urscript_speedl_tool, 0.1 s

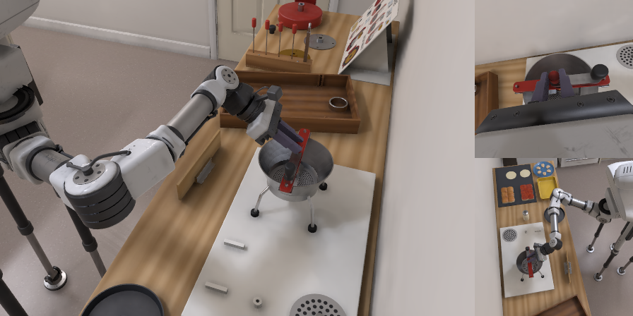R 139 634 718, 78 60 -18, -23 0 -97, 21. Base. Camera 1671, 0 69 73, 100 0 0

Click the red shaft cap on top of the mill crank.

speedl(in_tool([-0.017, 0.000, 0.011, 0.00, 0.00, 0.00]), a=5)
rq_move(254)
set_base([0.000, 0.000, 0.00])
